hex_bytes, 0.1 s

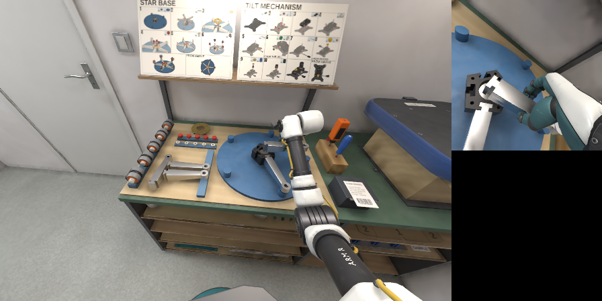R 278 472 559, 0 100 1, 9 -1 100, 25, tips 15 26 124, 23 67 125, 6 66 125, -10 43 55, -22 42 51. Base. Head -13 35. Camera 608, 2 67 74, 100 -2 0

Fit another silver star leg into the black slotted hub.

7FA801802800800800E388008008008008008008008008008008008008008008007CF74381B800800
